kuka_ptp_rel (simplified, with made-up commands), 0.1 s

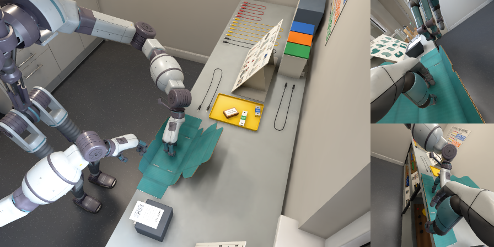R joints 38 40 -42 127 46 -67 1, 510 -32 892, 4 7 -100, 55 83 8, 49, tips 22 23 153, 30 91 154, 6 93 154. L joints 59 45 -62 98 82 -56 -48, 630 119 804, 6 0 -100, -11 99 -1, 29, tips 17 -34 154, 29 -83 155, 6 -83 154. Torso joints 521. Base. Camera 960 -497 1878, -24 57 -79, 93 37 -1

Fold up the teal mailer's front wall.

R: PTP_REL {A1 -1.13, A2 0.25, A3 1.33, A4 -0.73, A5 -0.34, A6 1.41, A7 1.47}
R: GRIP(50.1)
R: SET_thumb({thumb_x 1.0, thumb_y -0.4, thumb_z -0.3})
L: PTP_REL {A1 -0.97, A2 1.07, A3 -0.03, A4 2.43, A5 -1.17, A6 0.41, A7 1.64}
L: GRIP(29.2)
L: SET_thumb({thumb_x 1.9, thumb_y 0.1, thumb_z -0.3})
